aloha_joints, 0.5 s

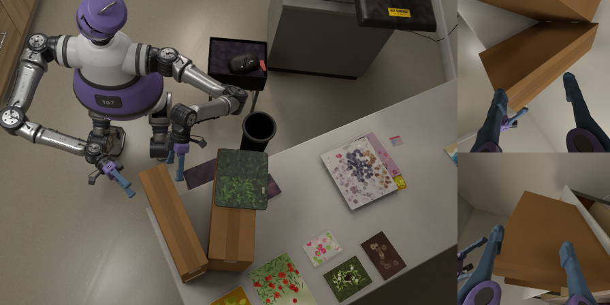R joints 85 8 -98 87 -20 -31 18, 590 179 239, 64 77 0, 0 0 -100, 100. L joints 96 62 -58 103 -99 92 151, 540 351 372, 61 -10 -78, 74 42 53, 100. Torso joints 145. Camera 1030 466 1671, -40 5 -91, -7 99 9
[1.670, 1.086, -1.017, 1.802, -1.730, 1.612, 2.643, 1.00, 1.481, 0.145, -1.707, 1.518, -0.349, -0.535, 0.306, 1.00, 0.145]

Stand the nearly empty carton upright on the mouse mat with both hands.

[1.621, 1.121, -1.022, 1.846, -1.743, 1.565, 2.654, 1.00, 1.480, 0.135, -1.705, 1.505, -0.347, -0.532, 0.304, 1.00, 0.145]
